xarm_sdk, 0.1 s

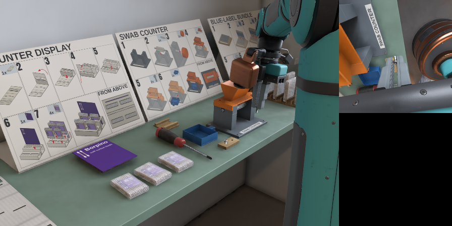R 503 -409 108, -1 16 -99, -99 -14 -1, 8. Camera -125 416 500, 72 -58 -39, -62 -78 0
arm.set_servo_cartesian([503.3, -408.9, 107.8, -179.5, 9.3, -81.8])
arm.set_gripper_position(62)

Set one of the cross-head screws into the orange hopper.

arm.set_servo_cartesian([528.2, -481.1, 139.1, -179.8, 8.9, -82.4])
arm.set_gripper_position(1)
